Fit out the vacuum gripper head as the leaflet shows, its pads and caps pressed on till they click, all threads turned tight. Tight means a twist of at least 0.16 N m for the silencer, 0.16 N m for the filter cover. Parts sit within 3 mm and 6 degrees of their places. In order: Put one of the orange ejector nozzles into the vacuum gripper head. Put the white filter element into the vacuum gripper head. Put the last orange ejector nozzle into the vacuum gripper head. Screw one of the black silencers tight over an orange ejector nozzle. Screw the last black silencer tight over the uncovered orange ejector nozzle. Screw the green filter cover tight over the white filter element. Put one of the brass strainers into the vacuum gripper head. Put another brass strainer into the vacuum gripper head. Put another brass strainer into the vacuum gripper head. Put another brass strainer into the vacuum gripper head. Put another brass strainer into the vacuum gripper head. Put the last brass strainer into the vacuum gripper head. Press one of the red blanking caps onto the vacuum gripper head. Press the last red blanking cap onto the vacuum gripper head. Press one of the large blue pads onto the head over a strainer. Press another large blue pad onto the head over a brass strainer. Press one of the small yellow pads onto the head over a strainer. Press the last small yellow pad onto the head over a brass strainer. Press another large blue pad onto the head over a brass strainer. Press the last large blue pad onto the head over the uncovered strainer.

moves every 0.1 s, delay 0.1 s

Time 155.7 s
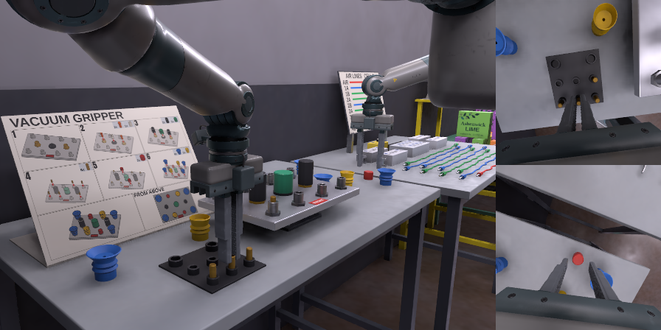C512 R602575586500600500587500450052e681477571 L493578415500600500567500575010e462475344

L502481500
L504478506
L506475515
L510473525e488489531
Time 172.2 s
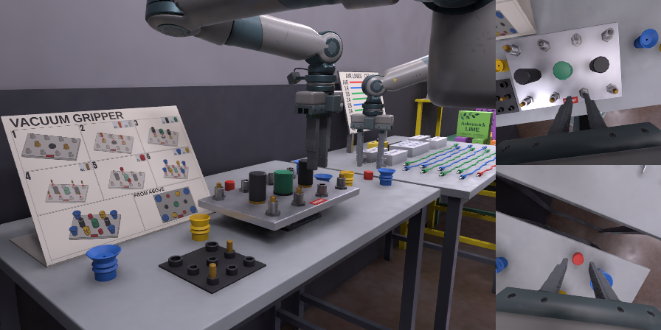C512 R602575586500600500587500450052e681476571 L539552480500600501567500574030e470468440

L456501449
L456503449e474495431
L457505448e477494427
L458507448
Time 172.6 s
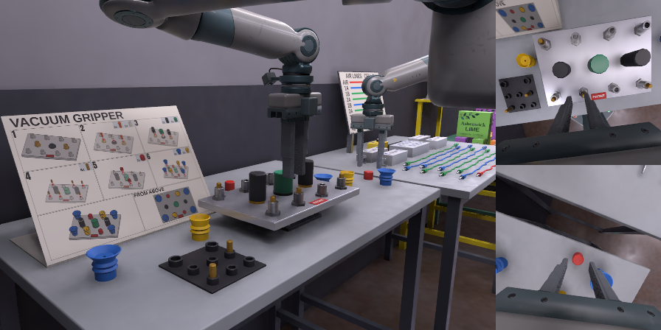C512 R602575586500600500587500450052e681476571 L524553462500600500567500574030e458467416

L458509447
L459510447
L460512447
L462514446e504500419
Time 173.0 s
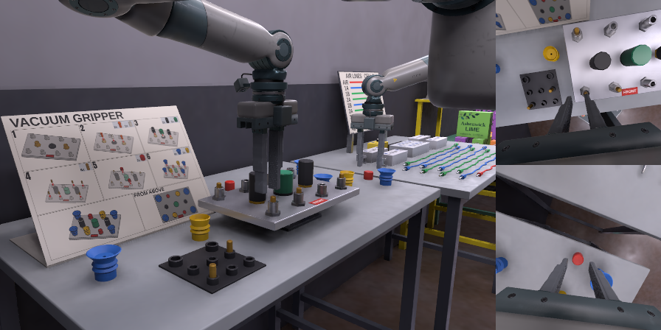C512 R602575586500600500587500450052e681477571 L509556444500600500567500574030e453466387

L463516446e510501421
L465517446e515501423
L467518446e519501424
L470518449e522502432
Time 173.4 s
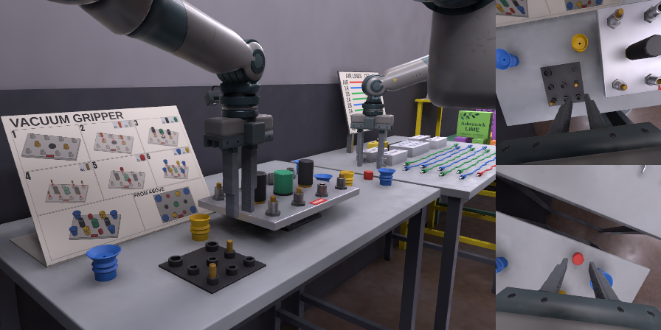C512 R602575586500600500587500450052e681476571 L496562425500600500567500574030e457467358

L474518454e522502444
L480517462e519503459
L485515472e514502472
L491513483e507501485
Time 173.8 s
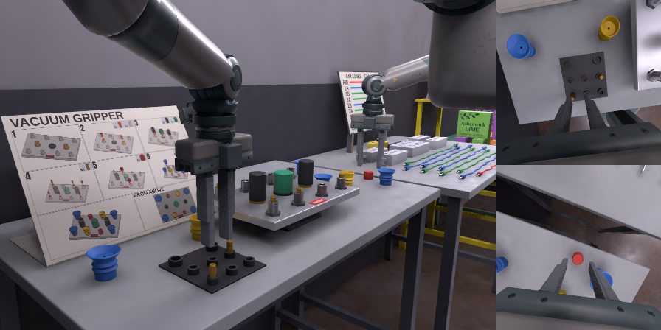C512 R602574586500600500587500450052e681477571 L487569409500600500567500574030e465467336

L496510491
L499506497
hold
hold
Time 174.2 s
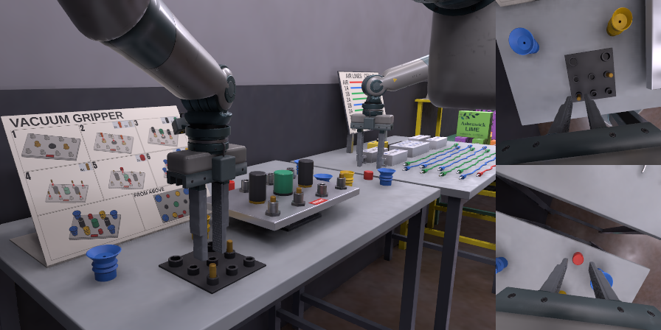C512 R602575586500600500587500450052e681477571 L486572406500600500567500574030e467468332

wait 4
L501500500
hold
hold
hold
